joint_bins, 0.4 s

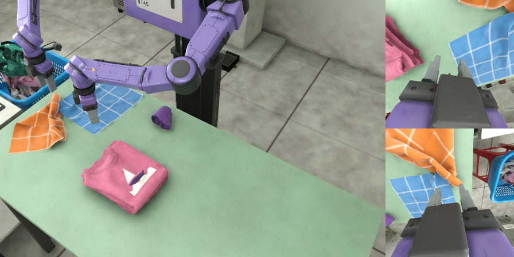R joints 81 69 77 110 -76 -85 67, 452 -310 913, 0 0 -100, 1 -100 0, 45. L joints 66 5 94 78 -81 -104 66, 459 -69 899, 0 0 -100, -64 -77 0, 45. Torso joints 842. Base. Camera 984 705 1835, -54 -36 -76, -55 84 0

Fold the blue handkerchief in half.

128 133 125 131 124 132 153 122 125 125 128 124 124 129 97 115 127 128 128 128
